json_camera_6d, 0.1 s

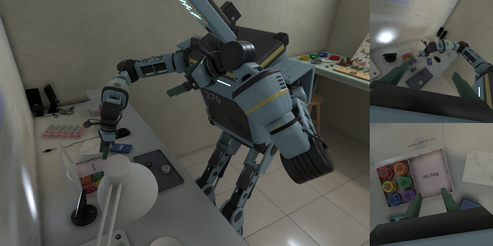R -363 135 1144, -26 89 37, -45 -45 77, 48. L -14 -127 783, -71 21 68, 41 -65 63, 110. Base. Camera 763, 1 -86 -50
{"right": {"position": [-0.363, 0.135, 1.144], "rotation": [-0.855, -0.040, -0.518, -0.447, -0.451, 0.772], "gripper": 0.048}, "left": {"position": [-0.014, -0.127, 0.783], "rotation": [-0.572, -0.728, -0.377, 0.414, -0.653, 0.634], "gripper": 0.110}, "base": [0.000, 0.000, 0.000]}

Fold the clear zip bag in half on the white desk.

{"right": {"position": [-0.386, 0.113, 1.181], "rotation": [-0.899, -0.043, -0.435, -0.366, -0.470, 0.803], "gripper": 0.048}, "left": {"position": [-0.014, -0.127, 0.783], "rotation": [-0.572, -0.728, -0.377, 0.414, -0.653, 0.634], "gripper": 0.110}, "base": [0.000, 0.000, 0.000]}
